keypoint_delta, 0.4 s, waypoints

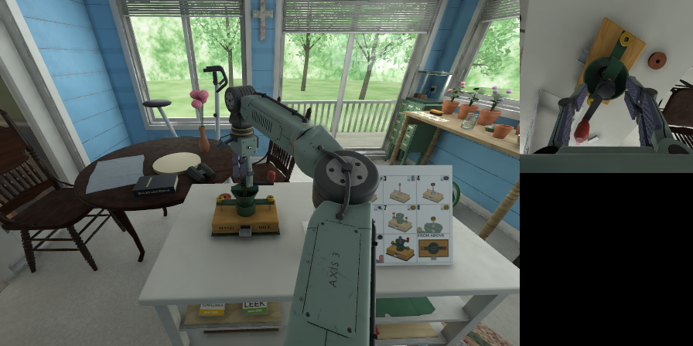R -51 347 580, 0 100 0, -49 0 87, 63. Base. Camera 551, 0 50 87, 100 0 0

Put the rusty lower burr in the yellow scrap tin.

R499493501507499491495499510
